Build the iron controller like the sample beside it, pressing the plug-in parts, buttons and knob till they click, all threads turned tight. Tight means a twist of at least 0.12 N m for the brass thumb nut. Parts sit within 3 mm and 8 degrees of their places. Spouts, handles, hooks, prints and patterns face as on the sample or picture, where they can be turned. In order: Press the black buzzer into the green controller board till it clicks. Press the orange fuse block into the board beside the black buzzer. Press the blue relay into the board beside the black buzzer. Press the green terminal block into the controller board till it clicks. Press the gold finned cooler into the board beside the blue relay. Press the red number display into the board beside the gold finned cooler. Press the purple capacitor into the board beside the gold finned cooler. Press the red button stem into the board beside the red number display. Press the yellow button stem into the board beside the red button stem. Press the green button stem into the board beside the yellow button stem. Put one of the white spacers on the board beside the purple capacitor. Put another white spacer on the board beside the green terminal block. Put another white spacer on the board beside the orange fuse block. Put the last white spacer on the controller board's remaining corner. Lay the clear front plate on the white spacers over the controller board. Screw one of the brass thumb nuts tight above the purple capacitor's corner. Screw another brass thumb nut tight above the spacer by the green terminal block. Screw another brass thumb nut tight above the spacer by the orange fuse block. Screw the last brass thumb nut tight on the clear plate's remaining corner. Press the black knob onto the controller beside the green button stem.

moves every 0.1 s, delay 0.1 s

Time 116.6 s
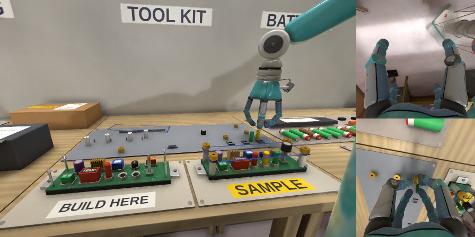C517 R562538355500600500454500411021t500483623i517500623m500517623r483500623e611447315 L389477194500600499569501572126t500573623i573500623m500427623r427500623e397448127 E454517

R500510499t500505500i495500500m500495500
R501505499t500505500i495500500m500495500r505500500
R500501500t500501499i499500499m500498499r502500499
Rt500507496i491500495m500490495r510500495
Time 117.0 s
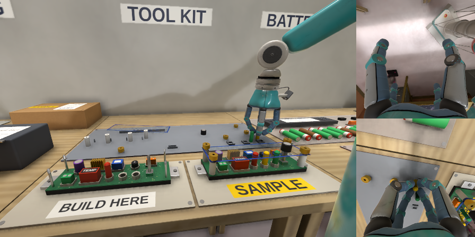C517 R562543355500600500454500411010t500489623i512500623m500512623r488500623e609449317 L389477194500600499569501572126t500573623i573500623m500427623r427500623e397448127 E454517

Rt500513493i482500490m500481489r519500489
Rt500515492i480500488m500479487r521500487
Rt500514492
Ri481500488m500480487
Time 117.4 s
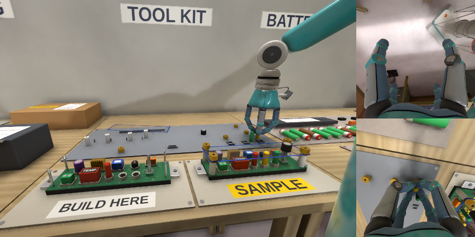C517 R562543355500600500454500411005t500491622i509500621m500509622r491500622e609449317 L389477194500600499569501572126t500573623i573500623m500427623r427500623e397448127 E454517

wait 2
R501491499
R500481499
R497469497
R491462494
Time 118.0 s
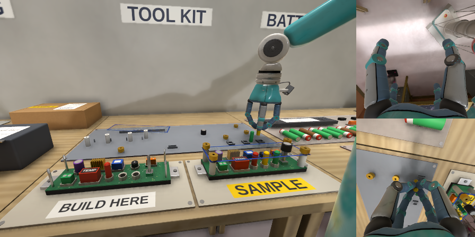C517 R561537355500600500454500411005t500491622i509500621m500509622r491500622e610448315 L389477194500600499569501572126t500573623i573500623m500427623r427500623e397448127 E454517

R479464488500501500500
R466471481499502500500
R458483477499503500500
R454493474500503500500
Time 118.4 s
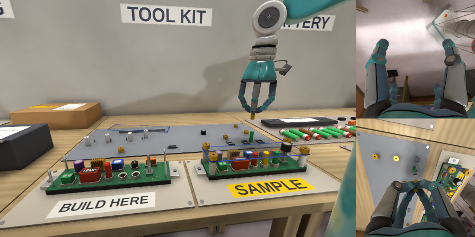C517 R550523349500600500452500412005t500491622i509500621m500509622r491500622e611446314 L389477194500600499569501572126t500573623i573500623m500427623r427500623e397448127 E454517

R453498474500502500500
R452499474500503500500
R452499474500503500500e466513535
R453499474500503501500e460512533
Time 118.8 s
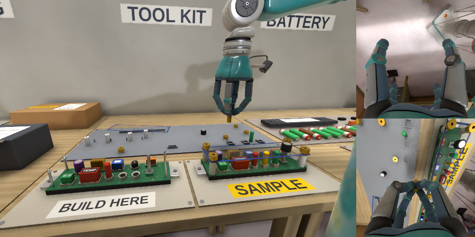C517 R529523337500600500448500414005t500491622i509500621m500509622r491500622e601452327 L389477194500600499569501572126t500573623i573500623m500427623r427500623e397448127 E454517

R453499474500503501500e454513531
R453501473499503500500
R453499474500503500500
R453498474500503501500
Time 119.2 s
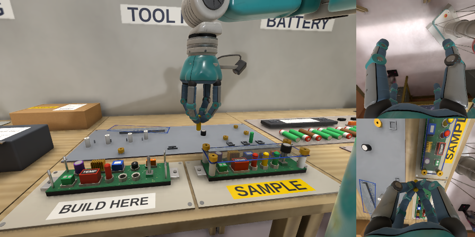C517 R508524326501600500445500416005t500491622i509500621m500509622r491500622e581459341 L389478194500600499569501572126t500573623i573500623m500427623r427500623e397448127 E454517

R453498474500503501500
R453500474499503501500
R453503474499503500500e440506502
R455509475500502500500
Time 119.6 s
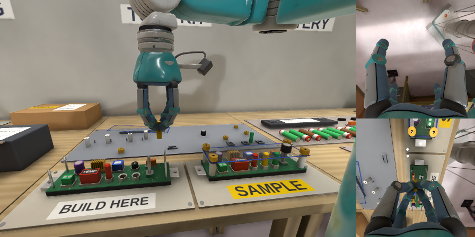C517 R487524314500600499441500419005t500491622i509500621m500509622r491500622e556464347 L389478194500600499569501572126t500573623i573500623m500427623r427500623e397448127 E454517

R465519480500502501500
R478528486
R490527493
R497519498500500500500
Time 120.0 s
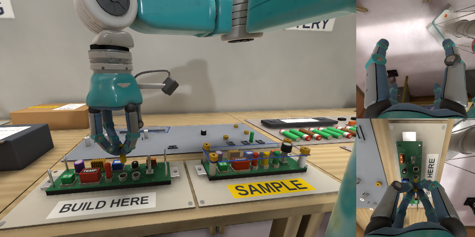C517 R474533307500600500439500420005t500491622i509500621m500509622r491500622e536469346 L389477194500600499570501572126t500573623i573500623m500427623r427500623e397448127 E454517

R500509500
hold
hold
hold
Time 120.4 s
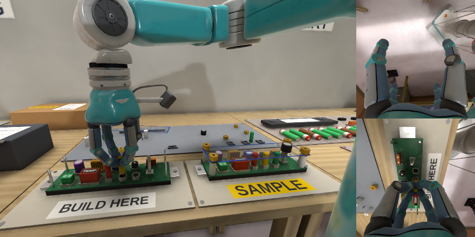C517 R474537307500600500439500421005t500491622i509500621m500509622r491500622e534473345 L389477194500600499569501572126t500573623i573500623m500427623r427500623e397448127 E454517

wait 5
R500500500t500520486i474500480m500473480r527500480
R500501500t500522484i472500477m500471477r529500477
Ri471500477m500470476
R501501499
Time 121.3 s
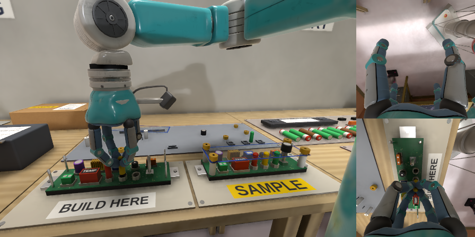C517 R474538307500600500439500420004t500492622i509500621m500509622r491500622e534473345 L389477194500600499569501572126t500573623i573500623m500427623r427500623e397448127 E454517

R501502499r529500477
R500502500
R500502500
R501503499
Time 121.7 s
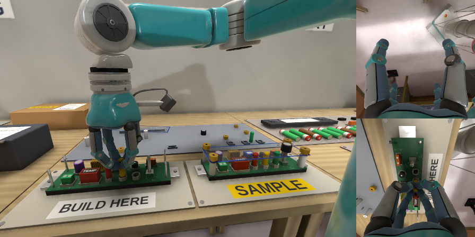C517 R473539307500600500439500420004t500492622i509500621m500509622r491500622e534474345 L389477194500600499569501572126t500573623i573500623m500427623r427500623e397448127 E454517

R501503499
R500503500
R500504500
R501504499t500523482i470500475m499469474r531500474
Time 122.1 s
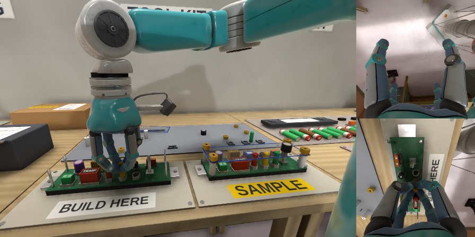C517 R473541307500600500439500420004t500492622i509500621m500509622r491500622e534475345 L389477194500600499569501572126t500573623i573500623m500427623r427500623e397448127 E454517

Rt500525479i467500470m499466469r533500470
Rt500528476i465500465m500463464r536500465
Rt500528475i464500463m500462462r537500463
R501503500
hold
R500501499
R500499499t500522482i470500474m500469473r531500474
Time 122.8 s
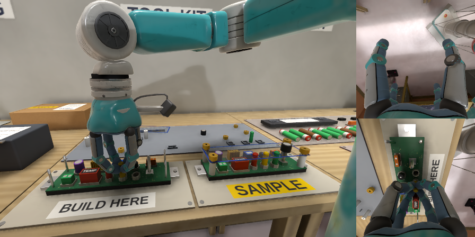C517 R473541307500600500439500420003t500492621i508500621m500509622r492500621e534475346 L389477194500600499569501572126t500573623i573500623m500427623r427500623e397448127 E454517

Rt500508495i488500493m500487493r512500493
Rt500499500i501500500m500501500r499500500
Rt500498500i502500500m500502500r498500500
Rt500498500i503500500m500503500r497500500
Rt500498500
Rm500502500
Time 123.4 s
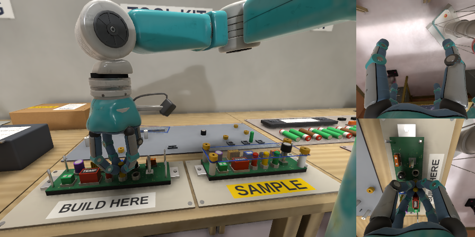C517 R473541307500600500439500420009t500489622i511500621m500511622r489500622e534475345 L389477194500600499569501572126t500573623i573500623m500427623r427500623e397448127 E454517

hold
R501497500i499500500
R501491500t500498500i501500500m500502500r498500500
R502483500t500497501i503500501m500502501r497500501
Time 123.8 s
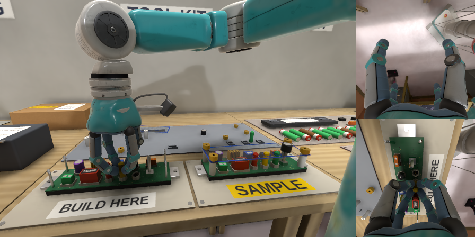C517 R474540307500600500439500420012t500488622i512500621m500513622r488500622e534475345 L389477194500600499569501572126t500573623i573500623m500427623r427500623e397448127 E454517

R507474502t500497501m500503501r497500501
R515469506i503500502r497500501
R528475514t500498500
R539486521t500498500i503500501m500502500r498500500
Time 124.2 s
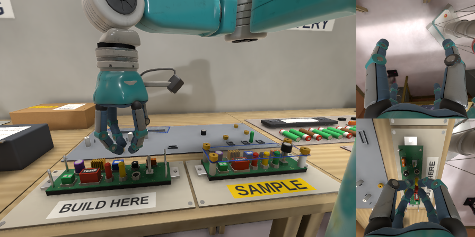C517 R478530309500600500439500420017t500485623i515500623m500516623r485500623e538469346 L389477194500600499569501572126t500573623i573500623m500427623r427500623e397448127 E454517

R545494524i502500500r498500500
R546497524e555488496
R546499524501500500500
R545499524
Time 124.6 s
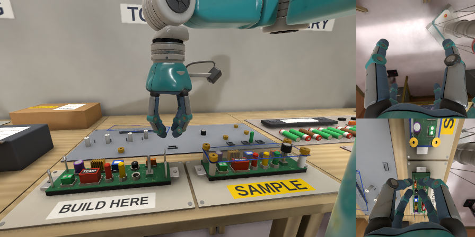C517 R497528320500600500439499421021t500483623i517500623m500517623r483500623e561464346 L389477194500600499569501572126t500573623i573500623m500427623r427500623e397449127 E454517

R545499524
R545499524
R545499524500500499500
R546499524
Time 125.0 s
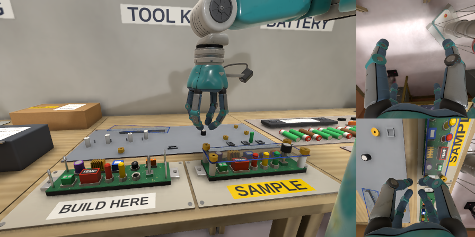C517 R517528330499600500439500421021t500483623i517500623m500517623r482500623e585459339 L389478194500600499569501572126t500573623i573500623m500427623r427500623e397448127 E454517

R546498525
R545498524
R545499524
R544500524
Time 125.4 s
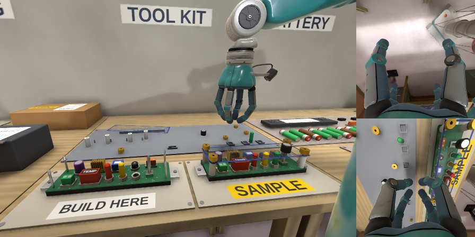C517 R537528341500600500439500421021t500483623i517500623m500517623r482500623e603452326 L389477194500600499569501572126t500573623i573500623m500427623r427500623e397448127 E454517

R541501522
R535503519
R523507513
R511510506
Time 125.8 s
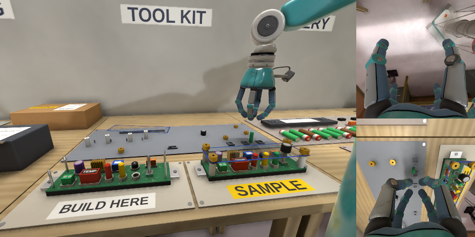C517 R553529351500600500439500421021t500483623i517500623m500517623r482500623e610447315 L389477194500600499569501572126t500573623i573500623m500427623r427500623e397448127 E454517

R504506502
hold
hold
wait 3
R500506500
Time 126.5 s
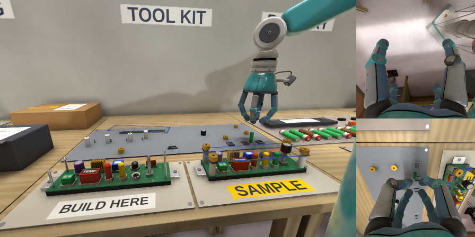C517 R555532352500600500439500421021t500483623i517500623m500517623r482500623e610447315 L389477194500600499569501572126t500573623i573500623m500427623r427500623e397448127 E454517

R500514501
R501520501
R501522500t500503500i496500500m500497500r503500500
R500518499t500504500i495500500m500496500r504500500
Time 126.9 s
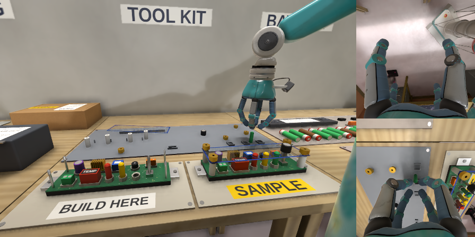C517 R555537352500600500439500421021t500483623i517500623m500517623r482500623e609448317 L389477194500600499569501572126t500573623i573500623m500427623r427500623e397448127 E454517

R500511500t500504500r504500500
Rt500504500i495500500m500496500r505500500
R500500500t500504500i496500500m500496500r505500500
R500499500t500502500i496500499m500497499r503500499
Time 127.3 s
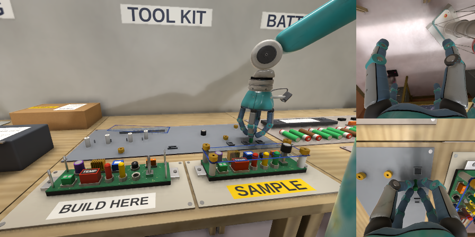C517 R555543352500600500439500421013t500487623i513500623m500514623r486500623e608450320 L389477194500600499569501572126t500573623i573500623m500427623r427500623e397448127 E454517

Rt500507496i488500494m500489494r511500494
Rt500515491i478500485m500478486r521500486
Rt500520486i471500478m500472479r528500479
Ri473500479
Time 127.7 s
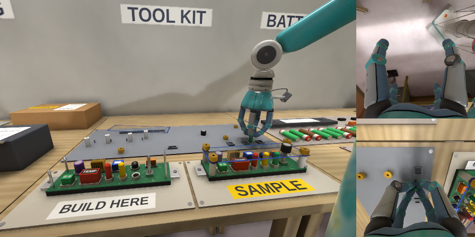C517 R555543352500600500439500421006t500491622i509500622m500510622r490500622e608450320 L389477194500600499569501572126t500573623i573500623m500427623r427500623e397448127 E454517

hold
Rm500474481
hold
hold
R500491499
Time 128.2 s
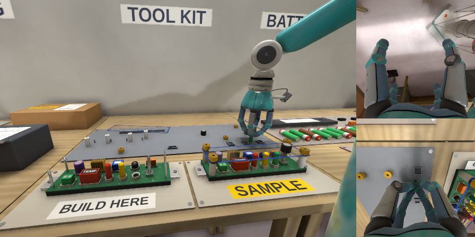C517 R555543352500600500439500421004t500492621i508500622m500509621r491500621e608450320 L389477194500600499569501572126t500573623i573500623m500427623r427500623e397448127 E454517

R500482499
R501471499e508496488
R499463498500499500500
R489463493
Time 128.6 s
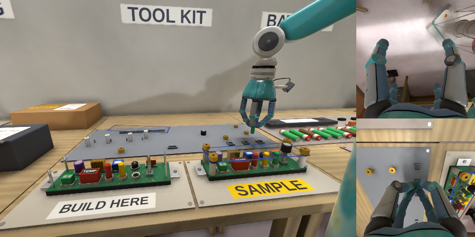C517 R555534352500600500439500421004t500492621i508500622m500509621r491500621e610448317 L389477194500600499569501572126t500573623i573500623m500427623r427500623e397448127 E454517

R478468486
R466481480500499500500
R459494476
R456499474500499500500
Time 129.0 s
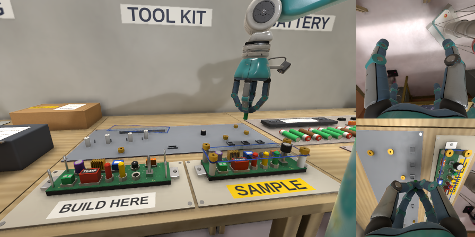C517 R544523345500600501441501420004t500492621i508500622m500509621r491500621e609448317 L389477194500600499569501572126t500573623i573500623m500427623r427500623e397448127 E454517

R455499474500498500500
R455499474
R456499474499499501500
R456499474499498501500e457514530
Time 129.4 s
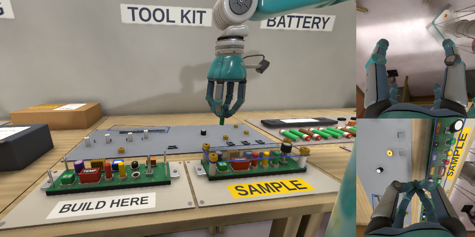C517 R524523333500600500442501418004t500492621i508500622m500509621r491500621e597454331 L389477194500600499569501572126t500573623i573500623m500427623r427500623e397448127 E454517

R456499473e451511527
R455499473500499500500
R455499474500499500500
R456499474500499501500
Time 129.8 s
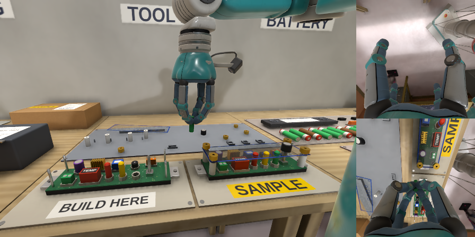C517 R504523322501600500444500417004t500492621i508500622m500509621r491500621e576460343 L389477194500600499569501572126t500573623i573500623m500427623r427500623e397448127 E454517

R456499474500499501500
R457502474
R460507476500499500500
R473520484
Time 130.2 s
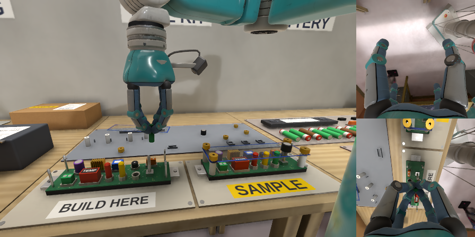C517 R485524310500600500445500416004t500492621i508500622m500509621r491500621e551464347 L389477194500600499569501572126t500573623i573500623m500427623r427500623e397448127 E454517

R488530492500499501500
R497528498
R500519500
R501509500500500500500
